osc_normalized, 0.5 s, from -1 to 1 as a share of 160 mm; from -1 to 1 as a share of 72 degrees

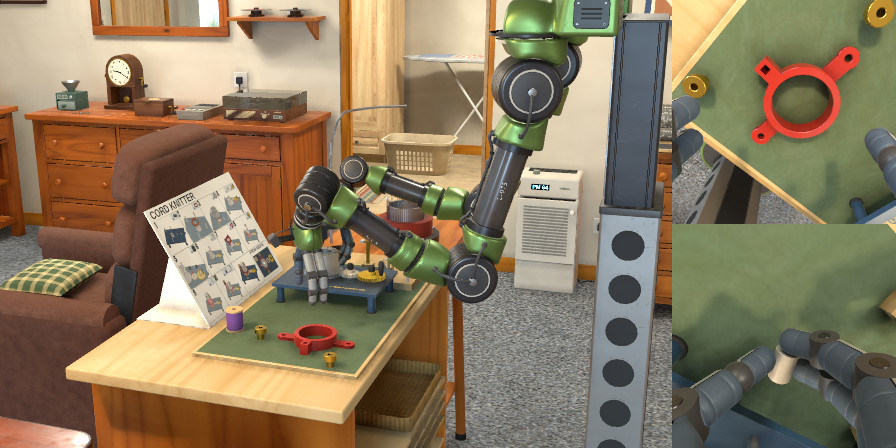R 607 -158 55, -5 -2 -100, -74 -67 5, 6, tips 0 -14 145, 12 6 145, -12 12 147. L 504 290 147, 0 0 -100, 64 -77 0, 106, tips 0 62 146, 12 -61 147, -12 -60 147. Base. Camera -162 1936 795, 33 -90 -28, -94 -34 -1

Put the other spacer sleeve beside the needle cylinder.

[0.008, -0.006, 0.027, -0.010, -0.014, 0.038, 1.00, 0.000, 0.000, 0.000, 0.000, 0.000, 0.000, 0.000, 0.000, 0.000, 0.000, 0.000, 0.000, 0.000, 0.000, 0.000, -0.67, 0.000, 0.000, 0.000, 0.000, 0.000, 0.000, 0.000, 0.000, 0.000, 0.000, 0.000, 0.000]
